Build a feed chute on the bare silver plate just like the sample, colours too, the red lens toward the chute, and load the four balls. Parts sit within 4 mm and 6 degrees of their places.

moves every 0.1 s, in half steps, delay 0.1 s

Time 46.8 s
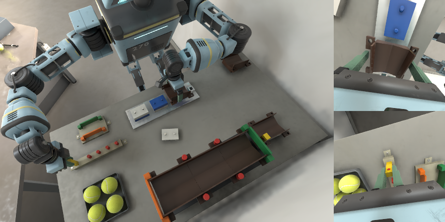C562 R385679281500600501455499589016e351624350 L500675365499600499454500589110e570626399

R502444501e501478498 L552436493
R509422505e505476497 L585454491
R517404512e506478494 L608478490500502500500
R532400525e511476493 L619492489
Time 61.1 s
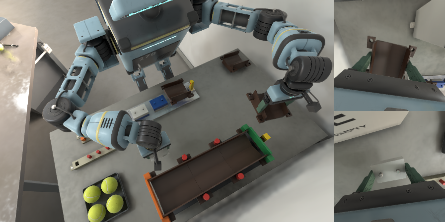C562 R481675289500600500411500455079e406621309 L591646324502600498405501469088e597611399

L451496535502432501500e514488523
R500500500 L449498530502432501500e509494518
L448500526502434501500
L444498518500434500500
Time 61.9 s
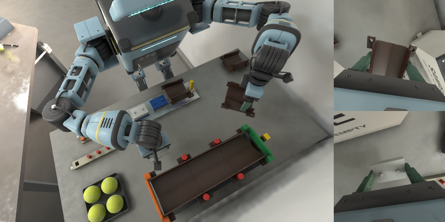C562 R480675289500600500410500455079e406621309 L568646332502600500476500403088e597608400

L442498486499432502500
L445500481500432500500
L440504477500438500500
L432510475499444502500e463490463
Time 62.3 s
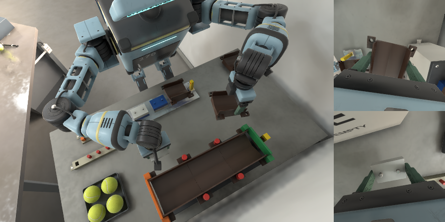C562 R481675289500600500410500455079e406621309 L555646328501600500525500403088e591606393

L440516477499458502500
L462522486499478502500
L483520495500492500500
hold
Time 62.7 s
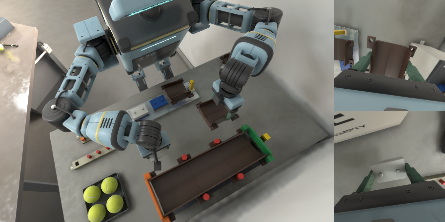C562 R480675289500600500410500455079e406621309 L546650324501600500544500410088e586607388

L498500499
L500498500499500502500
hold
B497500500
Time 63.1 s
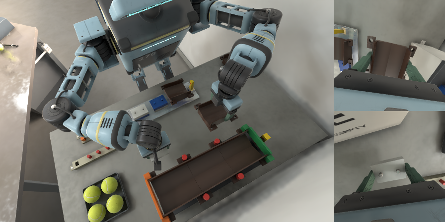C562 R480675289500600500410500455079e406621309 L546651324500600500545500410088e586607388

B487500500
B474500500
B461500500
B451500500
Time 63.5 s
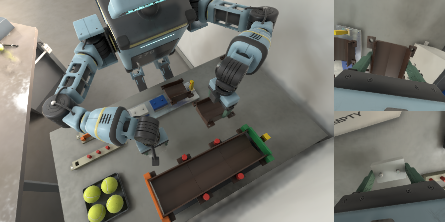C562 R476675297500600500410500455079e402621318 L542651332500600501545500410088e582607397

B443500500
B439500501
B437499501
B439499500
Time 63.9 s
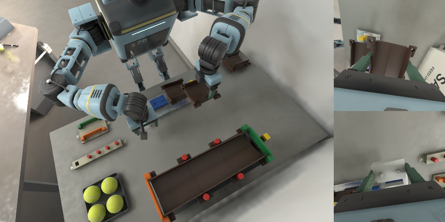C562 R466675318500600500411500455079e393621335 L531651353500600500545500411088e574607414

B445500500
B453500500
B463500500
B476500500
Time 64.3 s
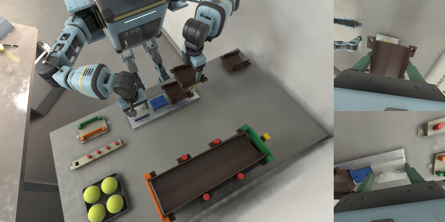C562 R455674341500600500411500455079e381621360 L520650376500600500545500410088e561607439

B489500500
hold
hold
hold
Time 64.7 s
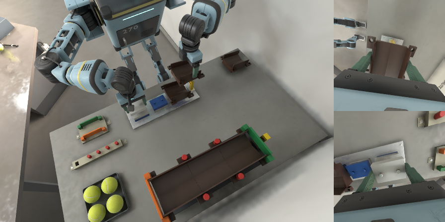C562 R454675342500600500411500455079e379621363 L519651377500600500545500411088e560607442

hold
hold
hold
hold
